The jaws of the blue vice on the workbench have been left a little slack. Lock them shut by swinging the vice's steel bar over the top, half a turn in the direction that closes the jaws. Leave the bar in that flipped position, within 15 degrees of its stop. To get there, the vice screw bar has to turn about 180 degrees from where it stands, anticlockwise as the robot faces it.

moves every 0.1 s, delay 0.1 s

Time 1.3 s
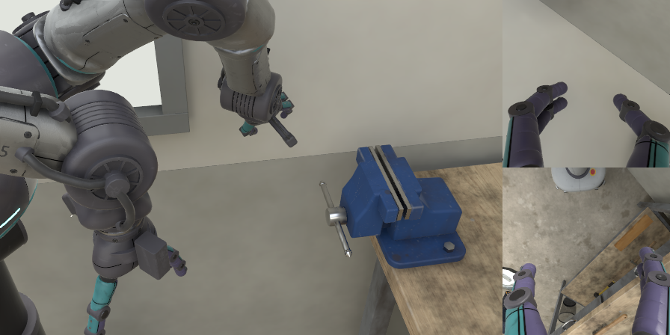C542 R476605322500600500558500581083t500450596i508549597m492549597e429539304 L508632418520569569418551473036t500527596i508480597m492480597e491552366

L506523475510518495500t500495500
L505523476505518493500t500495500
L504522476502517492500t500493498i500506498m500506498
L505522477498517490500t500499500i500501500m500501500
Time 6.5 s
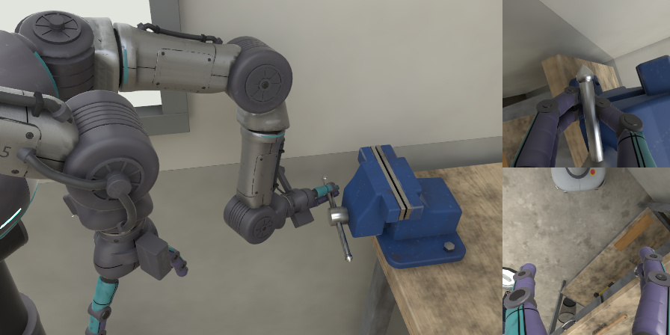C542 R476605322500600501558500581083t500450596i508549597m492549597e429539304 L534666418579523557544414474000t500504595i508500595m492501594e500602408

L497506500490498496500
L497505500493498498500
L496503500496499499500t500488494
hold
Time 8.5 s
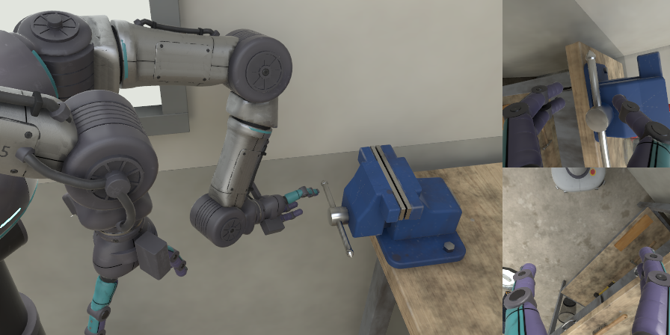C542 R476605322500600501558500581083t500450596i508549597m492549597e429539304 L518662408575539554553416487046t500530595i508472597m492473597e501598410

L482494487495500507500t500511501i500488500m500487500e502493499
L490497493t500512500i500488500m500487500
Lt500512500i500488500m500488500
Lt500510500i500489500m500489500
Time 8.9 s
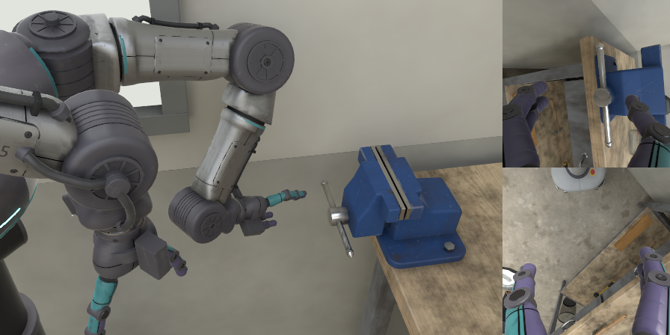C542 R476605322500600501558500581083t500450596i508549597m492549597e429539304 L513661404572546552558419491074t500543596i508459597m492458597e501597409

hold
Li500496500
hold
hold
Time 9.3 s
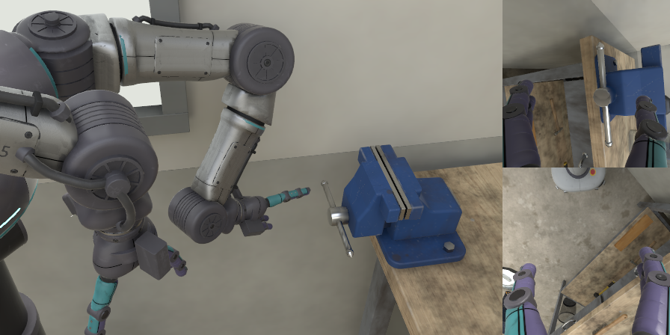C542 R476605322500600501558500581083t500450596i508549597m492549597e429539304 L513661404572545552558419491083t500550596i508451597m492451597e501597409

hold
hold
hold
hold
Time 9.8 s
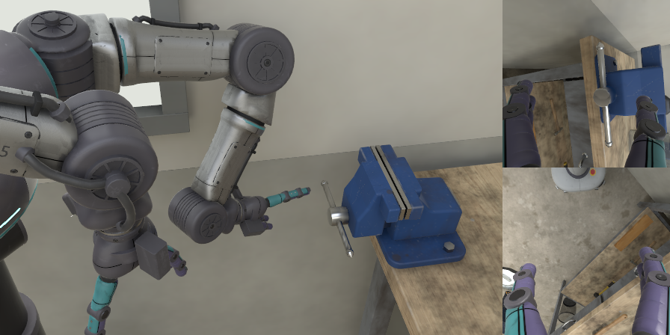C542 R476605322500600501558500581083t500450596i508549597m492549597e429539304 L513661404572545552558419491083t500550596i508451597m492451597e501597409

done
